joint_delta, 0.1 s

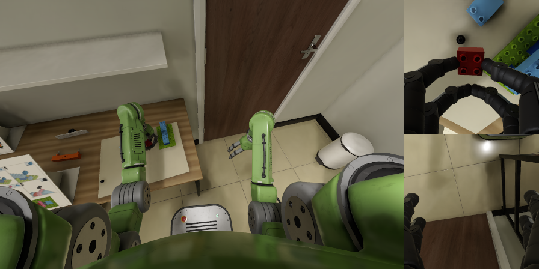R joints 9 -37 66 83 59 -146 -40, 388 -246 102, 0 0 -100, 0 100 0, 126, tips 18 -74 147, 18 74 147, -18 74 147, -18 -74 147. L joints 6 -12 56 64 127 138 -98, 487 238 82, -1 0 -100, 76 -65 -1, 24, tips 18 18 145, 18 -22 146, -18 -5 140, -18 5 140. Torso joints 710. Base. Camera 100 -6 782, 52 -5 -86, -9 -100 0

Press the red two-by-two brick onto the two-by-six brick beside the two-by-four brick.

R500500500500501500500500 L444550507432520472334485t500468483i500546473m500525484r500474482
